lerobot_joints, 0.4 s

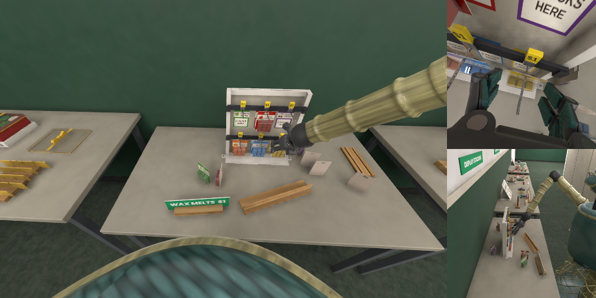R joints 129 3 36 111 -120 -23 99, 744 121 131, 49 29 -82, 51 -86 1, 80. Torso joints 556. Base. Head 33 45. Camera 118 45 687, 59 39 -71, 55 -84 0
{"j1.pos": 129.2, "j2.pos": 2.6, "j3.pos": 36.1, "j4.pos": 111.0, "j5.pos": -120.4, "j6.pos": -22.6, "j7.pos": 99.3, "grip.pos": 72, "t1.pos": 556.0, "forward.pos": 0.0, "left.pos": 0.0, "turn_left.pos": 0.0, "pan.pos": 33.3, "tilt.pos": 44.9}

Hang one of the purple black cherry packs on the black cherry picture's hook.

{"j1.pos": 140.4, "j2.pos": -1.5, "j3.pos": 30.9, "j4.pos": 117.0, "j5.pos": -105.3, "j6.pos": -16.4, "j7.pos": 90.2, "grip.pos": 78, "t1.pos": 556.9, "forward.pos": 0.0, "left.pos": 0.0, "turn_left.pos": 0.0, "pan.pos": 33.3, "tilt.pos": 44.8}
